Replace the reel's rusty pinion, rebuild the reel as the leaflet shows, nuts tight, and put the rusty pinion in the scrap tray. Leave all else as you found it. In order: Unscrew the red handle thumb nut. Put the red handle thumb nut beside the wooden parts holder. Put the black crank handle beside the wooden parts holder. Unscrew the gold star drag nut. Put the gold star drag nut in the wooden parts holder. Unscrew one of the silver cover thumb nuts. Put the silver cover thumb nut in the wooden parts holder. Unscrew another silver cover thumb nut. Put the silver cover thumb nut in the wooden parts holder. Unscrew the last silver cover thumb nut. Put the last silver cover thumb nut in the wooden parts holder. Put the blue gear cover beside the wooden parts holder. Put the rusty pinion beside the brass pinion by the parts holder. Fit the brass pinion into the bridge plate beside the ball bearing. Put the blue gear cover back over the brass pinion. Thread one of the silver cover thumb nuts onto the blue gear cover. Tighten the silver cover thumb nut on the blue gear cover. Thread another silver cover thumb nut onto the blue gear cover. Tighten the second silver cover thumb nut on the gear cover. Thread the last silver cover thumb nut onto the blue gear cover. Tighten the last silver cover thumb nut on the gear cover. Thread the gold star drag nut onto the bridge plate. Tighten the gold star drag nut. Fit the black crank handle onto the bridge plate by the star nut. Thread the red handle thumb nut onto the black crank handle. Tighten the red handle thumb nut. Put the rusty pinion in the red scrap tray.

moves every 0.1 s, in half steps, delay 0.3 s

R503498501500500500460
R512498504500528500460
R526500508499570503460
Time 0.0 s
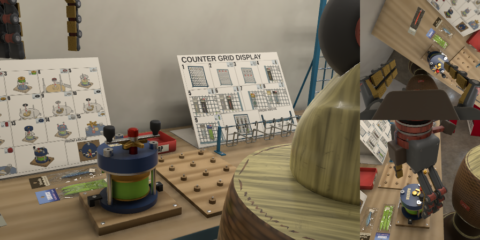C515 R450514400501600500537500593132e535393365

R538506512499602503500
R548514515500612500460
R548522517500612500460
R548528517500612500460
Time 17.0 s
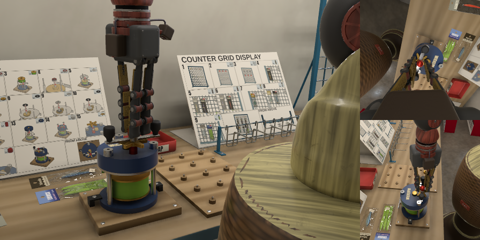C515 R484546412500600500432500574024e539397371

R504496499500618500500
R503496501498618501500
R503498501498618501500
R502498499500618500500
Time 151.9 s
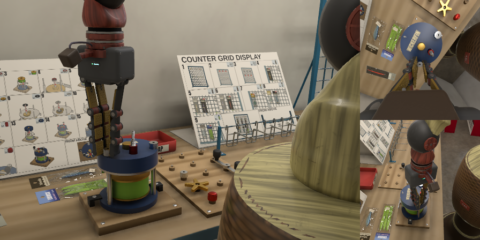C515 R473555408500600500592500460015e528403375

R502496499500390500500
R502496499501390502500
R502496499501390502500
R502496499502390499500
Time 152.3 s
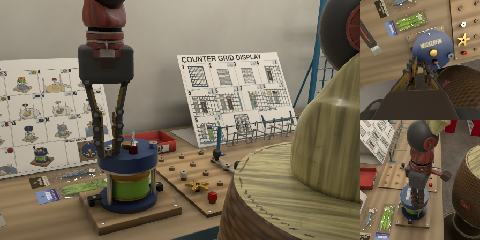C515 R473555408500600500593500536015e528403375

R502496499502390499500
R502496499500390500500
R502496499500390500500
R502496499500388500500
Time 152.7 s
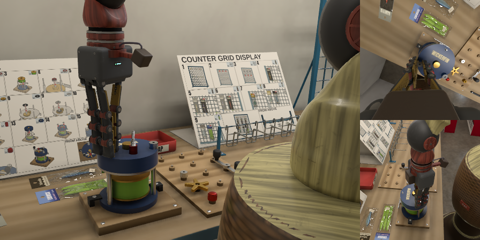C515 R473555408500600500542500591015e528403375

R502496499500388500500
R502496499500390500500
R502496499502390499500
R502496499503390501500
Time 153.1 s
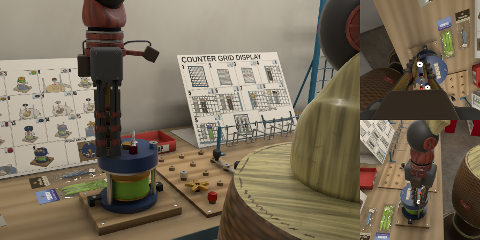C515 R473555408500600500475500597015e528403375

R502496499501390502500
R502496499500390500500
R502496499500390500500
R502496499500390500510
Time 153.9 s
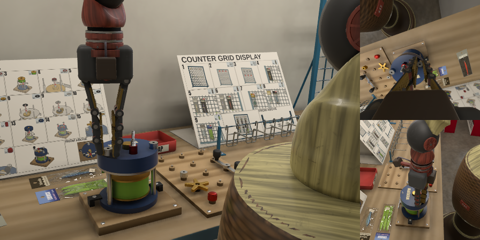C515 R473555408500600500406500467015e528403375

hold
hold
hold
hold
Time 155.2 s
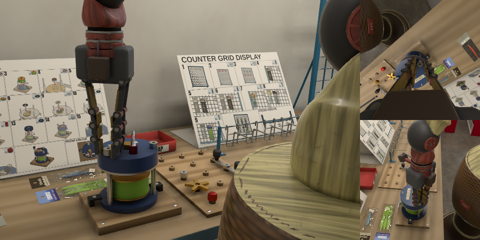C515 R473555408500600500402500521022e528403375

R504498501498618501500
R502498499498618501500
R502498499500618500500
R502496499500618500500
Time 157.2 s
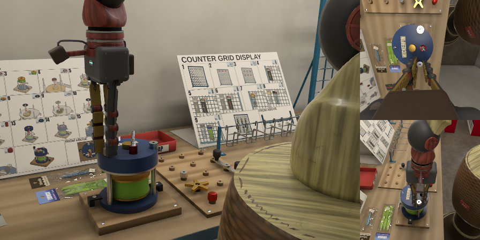C515 R473555408500600500551500414016e528403374

hold
R502498499500454500500
R503498501500408500500
R503498501500382500500
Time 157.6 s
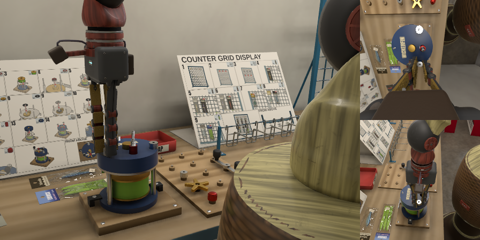C515 R473555408500600500551500414015e528403375

R503498501500382500500
R503498501500382500500
R502498499500382500500
R502498499500382500500
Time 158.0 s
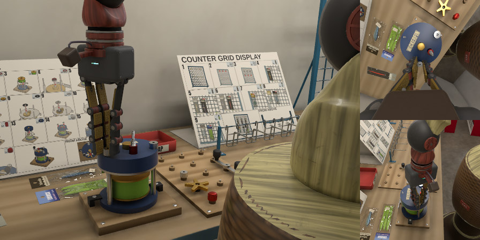C515 R473555408500600500591500460015e528403375

R502498499500382500500
R502498499500382500500
R502498499500380500500
R502498499500380500500
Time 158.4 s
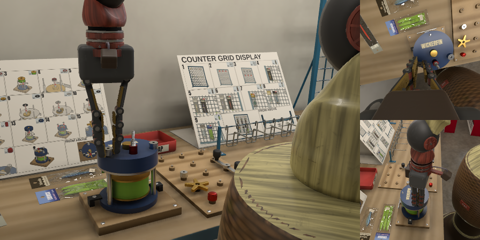C515 R473555408500600500592500540015e528403375

R502498499500382500500
R502498499500382500500
R502498499501382502500
R502498499501382502500
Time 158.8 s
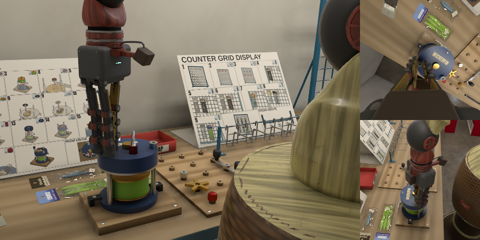C515 R473555408500600500531500595015e528403375

R502498499502382499500
R502498499502382499500
R502498499500382500500
R502498499500382500500
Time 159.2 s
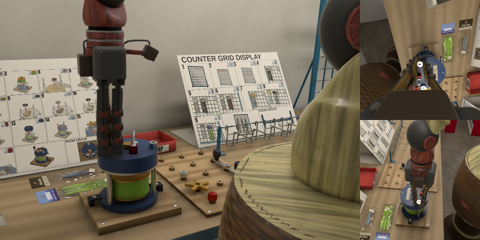C515 R473555408500600500451500587015e528403375

R502498499501380502500
R504498499501380502500
R502498499500382500510
R502498499502382499507
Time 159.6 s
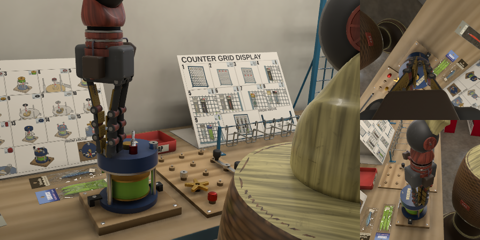C515 R473555408500600500403500522015e528403375

R504498501501390502500
R503498501501428502500
R503496501500470500500
hold
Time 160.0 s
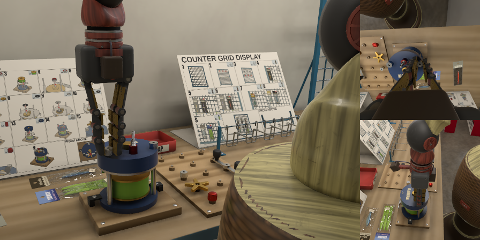C515 R473555408500600500418500443016e528403375

hold
hold
hold
R502498499500546500500
R502498499500592500500
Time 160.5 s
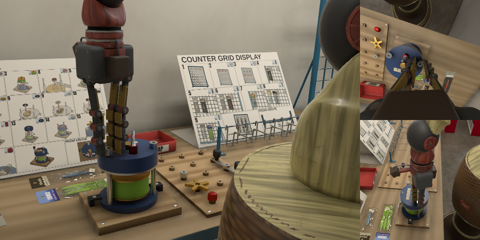C515 R473554408500600500433500426022e528403375

R502498499500616500500
R503496501500618500500
R503496501500618500500
R503496501501618502500
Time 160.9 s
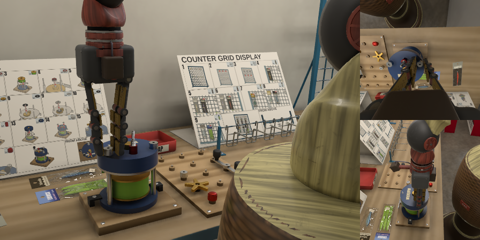C515 R473555408500600500409500459022e528403375

R502498499501616502500
R502498499498616501500
R502498499498618501500
R503498501500618500500
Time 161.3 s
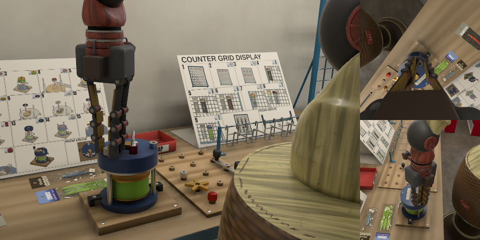C515 R473554408500600500408500540022e528403375

R503496501500616500500
R503496501498616501500
R503496501498618501500
R504498499500618500500
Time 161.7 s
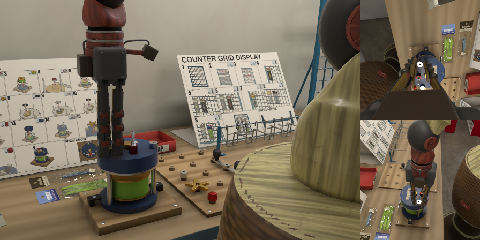C515 R473555408500600500467500594022e528403375

R504498499500618500500
R502498499500618500500
R502496499498618501500
R502496499498616501500
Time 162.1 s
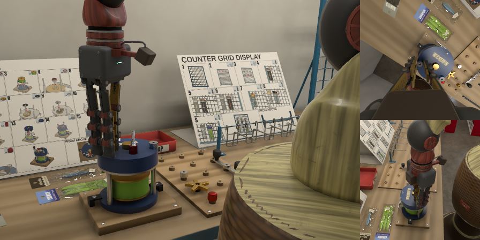C515 R473555408500600500547500588022e528403375

R502496499498616501500
R503498501500616500500
R503498501500618500500
R502498499500618500487
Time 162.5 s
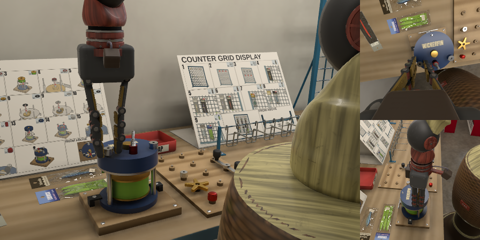C515 R473554408500600500597500525022e528403375

R502496499500618500500
R502496499500610500500
R502496499500572500500
hold
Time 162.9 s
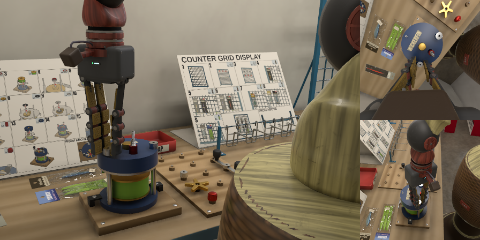C515 R473555408500600500584500446022e528403375

R502498499
Re486490507
hold
hold
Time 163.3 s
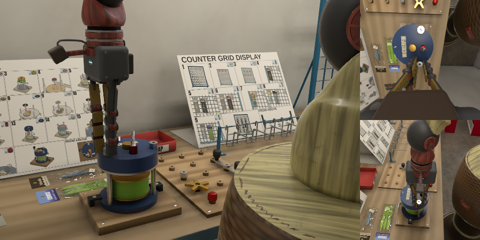C515 R473554408501600500554500416016e528403375

hold
R502498499501454502500
R503498501501408502500
R503498501500384500500
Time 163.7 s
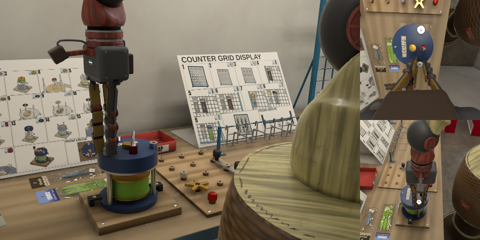C515 R473554408501600500555500416015e527402375

R503496501500384500500
R502496499500384500500
R502496499500384500500
R502496499500382500500
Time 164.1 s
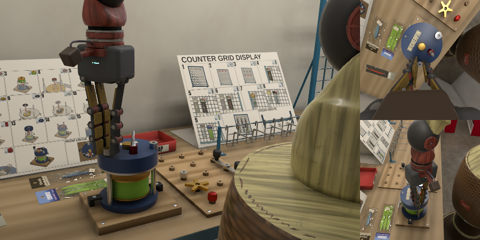C515 R473554408500600500593500463015e528402375

R502496499500382500500
R502496499500382500500
R502496499500382500500
R502496499500382500500
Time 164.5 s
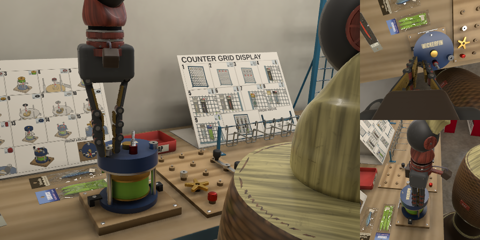C515 R473554408500600500590500543015e528402375

R502496499500382500500
R502496499501384502500
R502496499503384501500
R502496499502382499500
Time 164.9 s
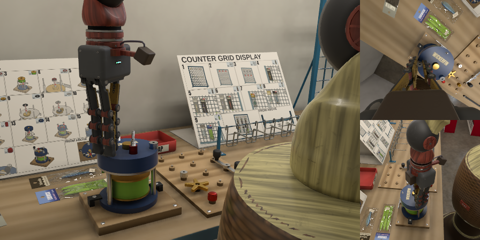C515 R473554408500600500529500596015e528402375

R502496499502382499500
R502494499500382500500
R502494499500382500500
R502494499500382500500
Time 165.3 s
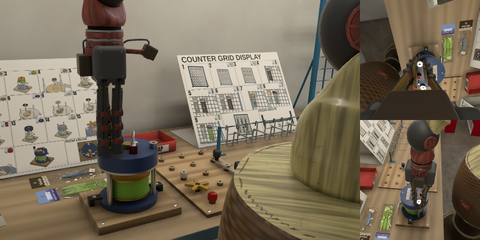C515 R473554408500600500449500586015e528402375

R504494499500384500500
R504494499500384500500
R504494499501382502500
R504494499501382502500
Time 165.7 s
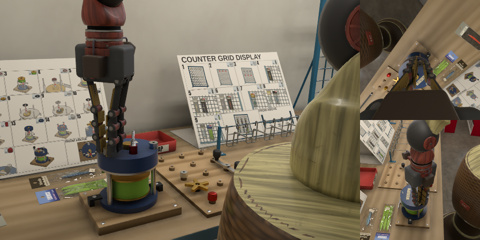C515 R473554408500600500402500521015e528402375

R503494501502390499500
R503496501502430499500
R502498499500472500500
hold
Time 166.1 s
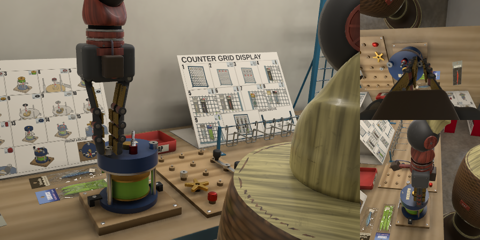C515 R473554408500600500418500443015e528402375

hold
R503496501500500500500
hold
hold
hold
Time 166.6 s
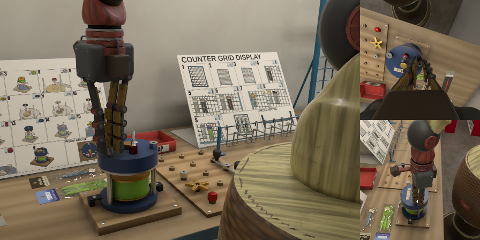C515 R473554408500600500432500426015e528402375

R502480499500506500500
R502460499500518500500
R505440502500552500500
R514434504500586500500
R531444515498604501500
R550462527498608501500
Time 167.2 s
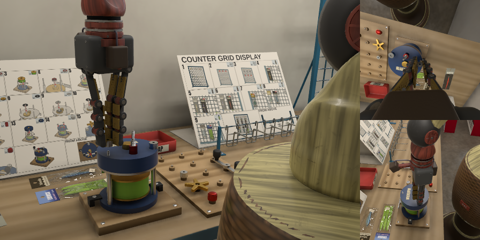C515 R472549408500600500426500433015e530400373

R572482542497608499500
R586496552499608498500
R591514555501608497500
R591530553501610497500
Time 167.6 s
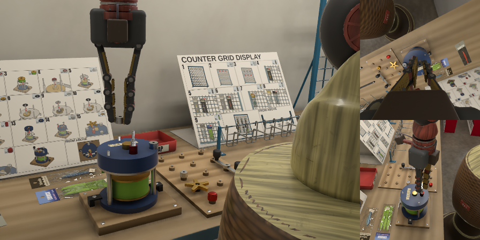C515 R480539412499600500400499499015e540396369

R587544548501610497500
R584554547501608497500
R581560544501608497500
R579562544501608497500
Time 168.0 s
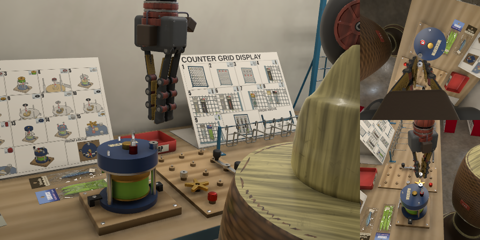C515 R497543423499600499428500569015e545396371

R579564544501608497500
R577564543501608497500
R575564539501610497500
R568562537501608497500
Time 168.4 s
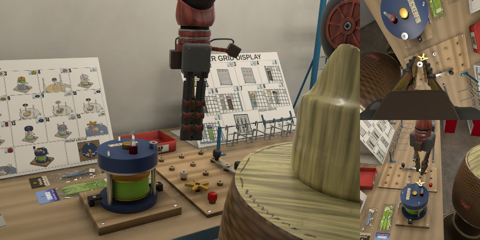C515 R511554431499600499486501599015e545400380

R552556528501604497500
R534546518502592499500
R517532507504558499500
R506518498502524499500
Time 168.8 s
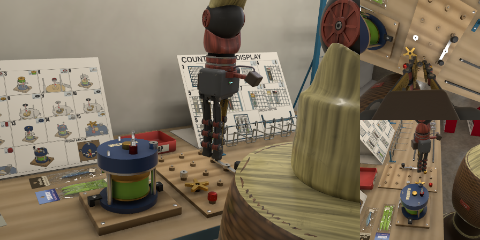C515 R527569440499600499566501575015e545406394

R501506496
hold
hold
hold
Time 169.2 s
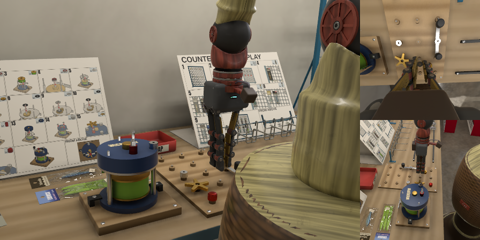C515 R530575442500600500588500547015e545411401

hold
hold
hold
R501498496
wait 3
Re490492514
hold
hold
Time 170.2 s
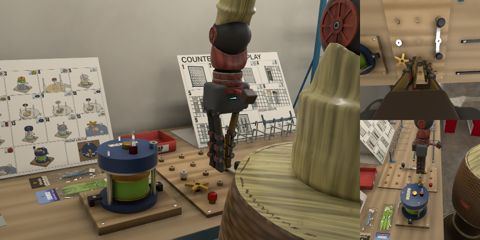C515 R530575442500600500588500548015e545411401

R499496498
hold
hold
R501510497
R501524496
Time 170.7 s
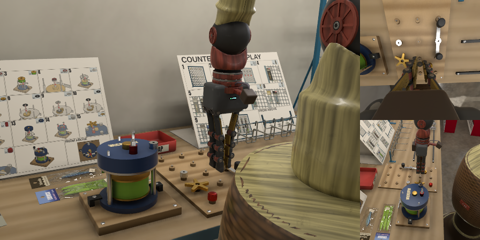C515 R530575442500600500588500548015e545410402

R501534496
R499530498
R501522497
R501514497
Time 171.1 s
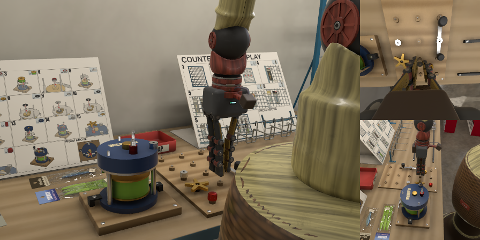C515 R530579442500600499588500548015e544412404

hold
R501500497
hold
hold
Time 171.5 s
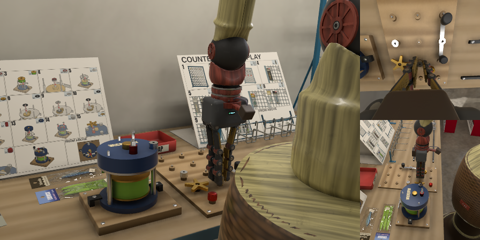C515 R530583442500600500588500548015e542416408

R501498497500500500510
R501498497500500500508
hold
hold
hold
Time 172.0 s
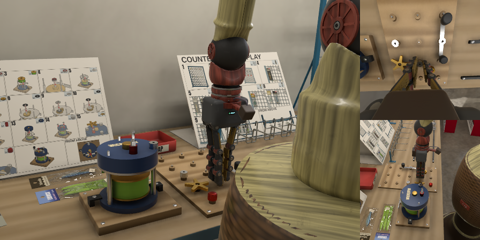C515 R530583442500600500588500548015e542416408

hold
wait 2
R501476497
R501456497502502499500
R496438495502520499500
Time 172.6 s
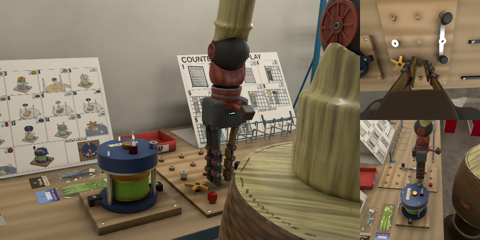C515 R530584441500600500588500548023e542416408

R490434489500542500500
R473432482498572501500
R456438471498594501500
R443444465498608501500
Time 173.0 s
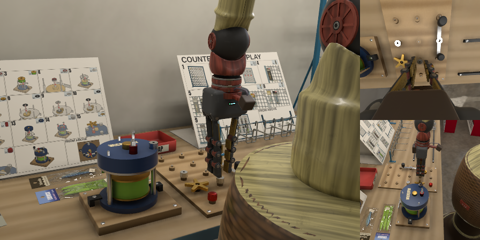C515 R530577441500600500590500543023e544411402

R442446461499612503500
R442446461499612503500
R442446461499612503500
R440448462498610501500
